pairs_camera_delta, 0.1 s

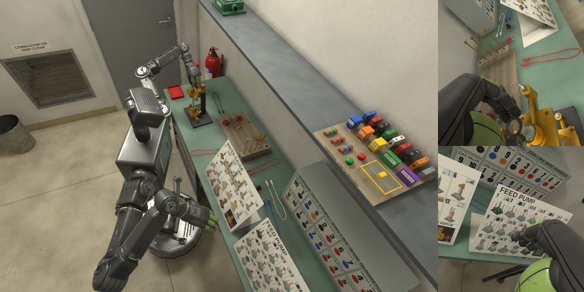R -75 294 912, -5 60 80, 100 7 0, 96, tips 15 -12 123, 21 106 124, 4 106 125, -13 107 122, -28 104 102. L -177 -414 1525, -5 60 80, -63 -64 44, 21, tips 15 -28 124, 23 -64 125, 6 -65 125, -10 -43 56, -22 -42 51. Base. Camera 2114, 4 -60 -80

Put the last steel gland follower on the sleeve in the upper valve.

R: position x=+0 y=+0 z=+0 thumb thumb_x=+0 thumb_y=+0 thumb_z=+0 | L: position x=+1 y=+1 z=-1 grip=-15 thumb thumb_x=+0 thumb_y=-11 thumb_z=-3 index index_x=+0 index_y=+3 index_z=-1 middle middle_x=+0 middle_y=+7 middle_z=-3 ring ring_x=+0 ring_y=+0 ring_z=+0 little little_x=+1 little_y=+1 little_z=+0 | base forward=+0 left=+0 turn_left=+0.0
